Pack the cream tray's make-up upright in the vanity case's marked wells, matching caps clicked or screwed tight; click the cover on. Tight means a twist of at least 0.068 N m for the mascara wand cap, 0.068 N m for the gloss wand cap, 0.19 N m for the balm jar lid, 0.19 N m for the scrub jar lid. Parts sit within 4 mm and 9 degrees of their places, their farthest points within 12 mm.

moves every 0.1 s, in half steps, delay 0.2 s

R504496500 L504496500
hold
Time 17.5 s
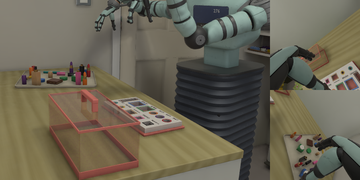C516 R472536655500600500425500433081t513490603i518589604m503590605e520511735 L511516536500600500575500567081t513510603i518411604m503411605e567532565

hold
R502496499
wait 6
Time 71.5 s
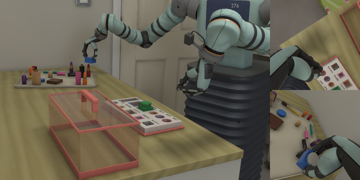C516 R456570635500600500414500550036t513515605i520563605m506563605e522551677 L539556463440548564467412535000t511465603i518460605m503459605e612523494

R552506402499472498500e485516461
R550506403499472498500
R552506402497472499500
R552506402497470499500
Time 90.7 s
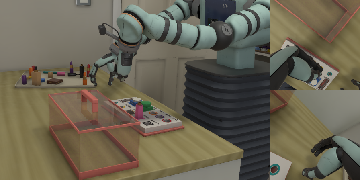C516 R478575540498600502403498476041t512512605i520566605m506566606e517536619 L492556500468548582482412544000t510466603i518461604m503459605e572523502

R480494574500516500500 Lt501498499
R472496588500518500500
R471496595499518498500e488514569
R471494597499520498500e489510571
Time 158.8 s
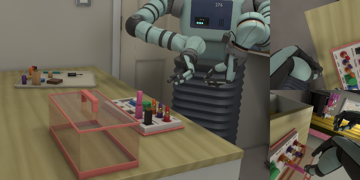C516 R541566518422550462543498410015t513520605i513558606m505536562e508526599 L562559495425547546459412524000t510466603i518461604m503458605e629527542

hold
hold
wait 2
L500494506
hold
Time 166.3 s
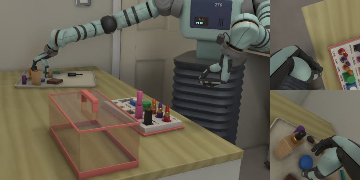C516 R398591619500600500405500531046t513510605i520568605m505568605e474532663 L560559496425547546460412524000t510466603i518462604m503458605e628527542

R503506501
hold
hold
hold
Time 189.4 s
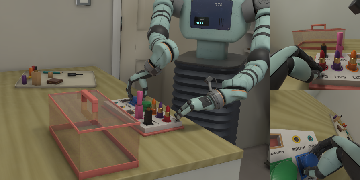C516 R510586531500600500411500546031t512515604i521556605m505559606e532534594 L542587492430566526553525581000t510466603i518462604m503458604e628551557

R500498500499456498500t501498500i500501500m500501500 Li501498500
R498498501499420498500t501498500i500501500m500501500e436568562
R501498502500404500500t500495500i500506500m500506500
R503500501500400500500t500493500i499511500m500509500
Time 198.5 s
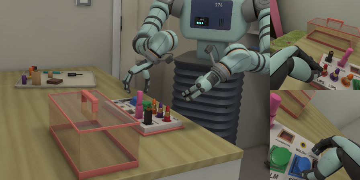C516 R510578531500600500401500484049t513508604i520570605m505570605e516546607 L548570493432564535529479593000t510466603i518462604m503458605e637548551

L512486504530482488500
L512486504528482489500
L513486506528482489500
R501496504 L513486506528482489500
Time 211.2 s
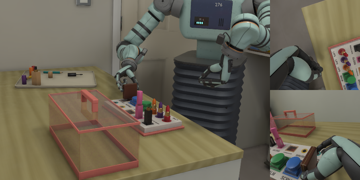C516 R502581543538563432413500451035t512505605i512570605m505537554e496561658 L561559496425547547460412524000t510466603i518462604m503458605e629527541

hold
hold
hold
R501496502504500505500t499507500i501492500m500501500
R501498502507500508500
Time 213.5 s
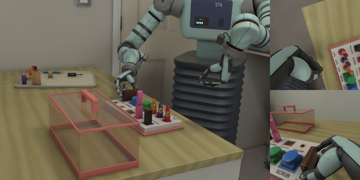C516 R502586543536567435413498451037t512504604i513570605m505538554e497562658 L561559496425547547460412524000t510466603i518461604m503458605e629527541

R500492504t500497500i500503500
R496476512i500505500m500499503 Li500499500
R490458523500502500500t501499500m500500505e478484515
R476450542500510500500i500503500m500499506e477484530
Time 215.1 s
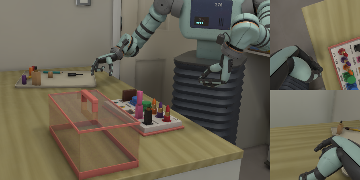C516 R469576586490570429401501515044t513501604i513577605m505537562e504563687 L561559496425547547460412524000t510466603i518462604m503458605e628527541

R447500572504540500500e522510506
R447502572504540499500e520512503
R445502573504540499500e518512497
R445502573504540500500e515510494
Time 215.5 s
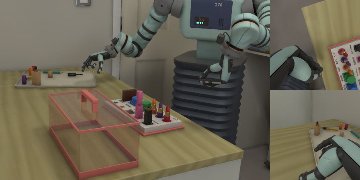C516 R456576602471572437409501542044t513501604i513577605m505537562e509565690 L561559496425547547460412524000t510466603i518462604m503458605e628527541

R447502572504538500500e513512489
R447502572504538500500e524522473
R447502572504540500500e519520467 Li501498500
R446502571504540499500e502508473
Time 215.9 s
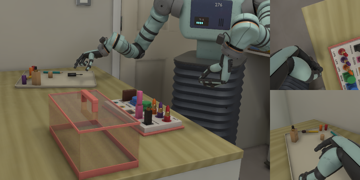C516 R443577618455574449425500566044t513501604i513577605m505537562e513568688 L561559496425547547459412524000t510466603i518462604m503458605e628527541

R444502571504540499500e494504472
R445502573504538500500e499510460
R446502571504538500500
R446502571504540500500
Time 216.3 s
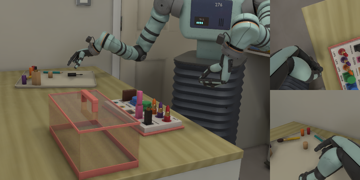C516 R430578634443575466447499585044t513501604i513577605m505537562e514570682 L561559496425547547459412524000t510466603i519462604m503458605e628526541

R446500571504540500500
R446500571504538499500e469492459
R448502565504536499500 Li500498500
R460508552504528499500
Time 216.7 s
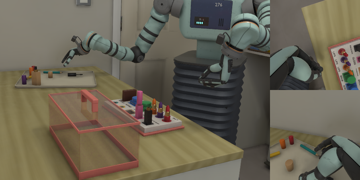C516 R417578650437576485474497596044t513501604i513577605m505537562e508569674 L560559496425547547459412524000t510466603i519462604m503458605e628527541

R473512536503520501500
R488508520
R498500507500504500500
hold
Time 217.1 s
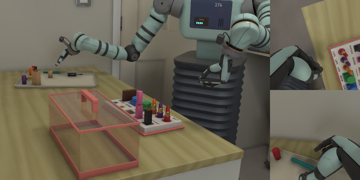C516 R408581660435576498492495600044t513501604i513577605m505537562e503566670 L560559496425547547459412524000t510466603i518462604m503458605e629527541

hold
hold
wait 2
R504496499
hold
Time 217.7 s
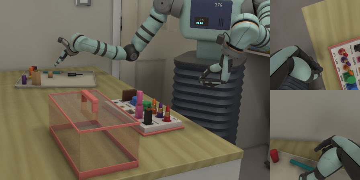C516 R408581660436577499493495600044t513501604i513577605m505537562e503566670 L560559496425547547459412524000t510466603i518462604m503458605e629527541

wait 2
R503498501t500506500i500494500
Rt500511500i500488500e503502492
R503498501t500511500i500488500
R503498501t500510500i500488500e504502488
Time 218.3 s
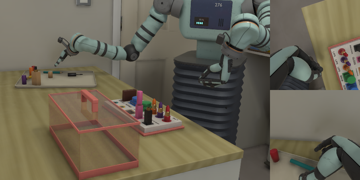C516 R408581660436577499493495600039t513503605i513574605m505537562e504567669 L560559496425547547459412524000t510466603i518462604m503458605e629527541

R503500501t500509500i500488500
Rt500509500i500495500
Rt500509500i500495500
R503498501t500501499i500495499
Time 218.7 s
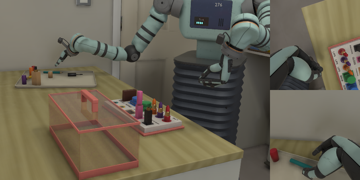C516 R408582660436577499493495600019t513516605i513559605m505537562e504567668 L560559496425547547459412524000t510466603i518462604m503458605e628527541

R503500501t499500500i500498500
R503500501t499500500i500499500
Rt500504500i500498500m500500499
R503498501t500502500i499500500m500500501
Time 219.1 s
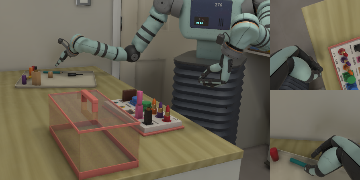C516 R408583660436577499493495600014t513520604i513555605m505537562e504567668 L560559496425547547459412524000t510466603i518462604m503458605e628527541

R503500501t500502500i500498500m500499500
R503502501t500501500i500501500m500500501
R496508506i500501500
R487516510
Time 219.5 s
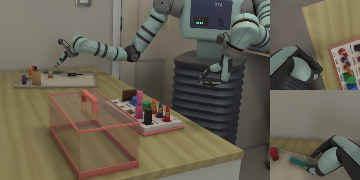C516 R408583660436577499493495600010t513522604i513554605m505536562e505567668 L560559496425547547459412524000t510466603i518461604m503458605e628527541

R481528507
R480534504501500502500
R489524500
R499508498
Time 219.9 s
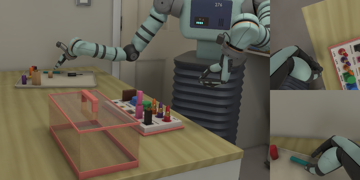C516 R405589661436577499493495600011t513523604i513555605m505537563e502565669 L560559496425547547459412524000t510466603i518461604m503458605e628527541

R502500495 Li500499500
R504498494
R503504497
R502510499
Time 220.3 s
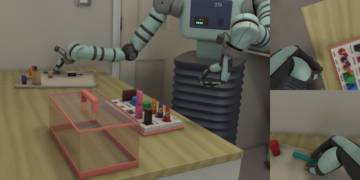C516 R404592660435576500493495600011t513523604i513555605m505537563e502565668 L560559496425547547459412524000t510466603i518462604m503458605e629527541

R503508501
hold
hold
Rt498500500
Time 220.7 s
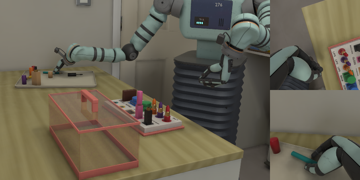C516 R404594660435576499493495600010t514523604i513556605m505537563e502565668 L561559496425547547460412524000t510466603i518462604m503458605e628527541

Rt498502500i500497500
R501500502499500498500t498504500i500495500
R500500500497502499500i500495500
R499500503500502500500t498504500i500495500
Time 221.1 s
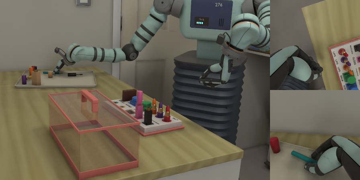C516 R404594660435576499493495600009t514524604i513554605m505537563e502565668 L561559496425547547460412524000t510466603i518462604m503458605e628527541

R501500502502498499500t498504500i500495500
Rt498504500i501495500
Rt498501499i500498499
Rt498503499i501496499m500500498
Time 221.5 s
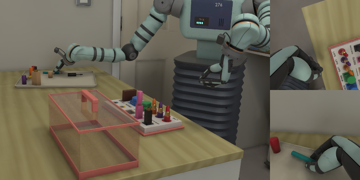C516 R404594660436576499493495600003t515527605i513549606m505537563e502565668 L561559496425547547460412524000t510466603i518462604m503458605e628527541

Rm500500497
R501496502t498505499i501495499
R503474501502500499500m500500498
R505446496504498500500e496498500 Li501498500
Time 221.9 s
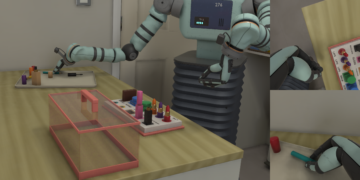C516 R404594660436577499493495600003t515527605i514548606m505537560e502565668 L561559496425547547460412524000t510466603i518462604m503458605e628527541

R518432476509490496500e500500496
R532434455517484493500
R539456442522480491500
R544480436526476490500
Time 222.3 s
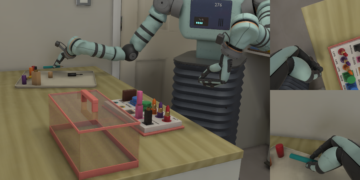C516 R407581655438578500485488598002t513528605i514548606m505537559e503566666 L560559496425547547459412524000t510466603i519462604m503458605e628527541

R545490433526474490500t501504499m500500499
R545492433526474490500e513508489
R547494432525476488500e510506487
R545494435525476488500 Li500498500
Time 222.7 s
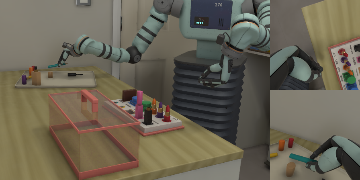C516 R417579640443582505466471589002t513528605i514548606m505537559e507568663 L560559496425547547459412524000t510466603i519462604m503458605e628527541

R545492433524474491500
R547492432524474491500
R547492432525476488500
R545494433525476488500e502498473
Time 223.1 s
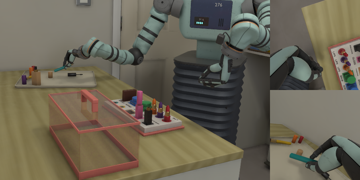C516 R428578625448585512447458574002t513528605i514548606m505537558e509570659 L560559496425547547459412524000t510466603i518462604m503458605e628527541

R545494433525474488500e499498477
R545492433523474489500e502498471
R545492433524476491500e503496469
R545492433526476490500
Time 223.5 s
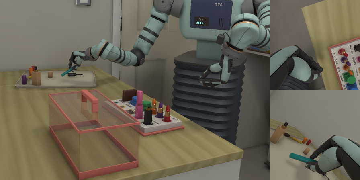C516 R438577610453586519431450553002t513528605i514548606m505537558e510570653 L560559496425547547459412524000t510466603i518462604m503458605e629527541

R545494433525474488500
R547494432525474488500
R547494434523476489500
R545494435523476489500e500488461
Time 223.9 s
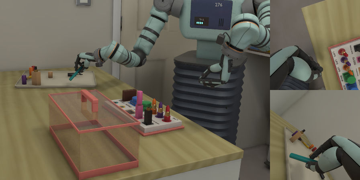C516 R448576595455585528419448527002t513528605i514548606m505537558e512569646 L561559496425547547459412524000t510466603i518462604m503458605e629527541

R545494433525474488500
R545494433525474488500
R545494433523474489500
R547494434523476489500
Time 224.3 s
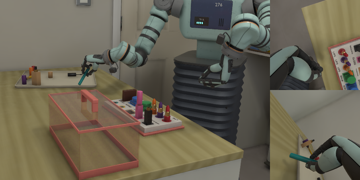C516 R458576581456582537412452501002t513528605i514548606m505537558e513566637 L561559496425547547459412524000t510466603i518462604m503458605e629527541

R547492434526476490500
R545492435526474490500e503476452
R545494435523474489500e503472452
R545494433523474489500e507470448
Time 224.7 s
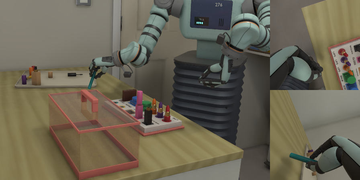C516 R468575566454577544411462475002t513528605i514548606m505537558e515562626 L561559496425547547460412524000t510466603i518462604m503458605e629527541

R547494432523474489500e511466446
R547494434525476488500e513462446
R545494435525476488500
R545494435523474489500
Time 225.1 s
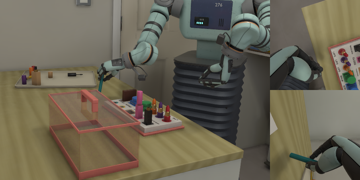C516 R479574551451572550415476452002t513528605i514548606m505537558e518555615 L561559496425547547460412524000t510466603i518462604m503458605e629527541

R544494438523474487500
R543494440521476488500
R536502454518482491500
R523508470512488493500
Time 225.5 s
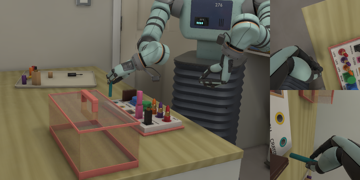C516 R488574536447566554425494434002t513528605i514548606m505537558e523545603 L561559496425547547460412524000t510466603i518461604m503458605e629527541

R511504485505492496500
hold
hold
hold
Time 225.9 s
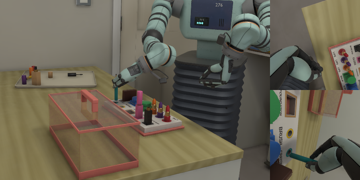C516 R492575532446564555429500429002t513528605i514548606m505537558e526540599 L561559496425547547460412524000t510466603i518461604m503458605e629527541

hold
hold
R500496506
Li500499500
hold
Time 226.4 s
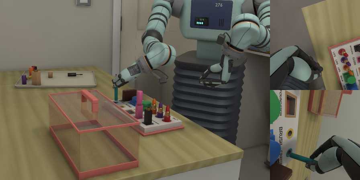C516 R492575532446564554429500429002t513528605i514548606m505537558e526540599 L561559496425547547460412524000t510466603i518461604m503458605e629527541

hold
R499496503498500501500
R497496503496500501500
R497498503494500502500
R497498503494500502500
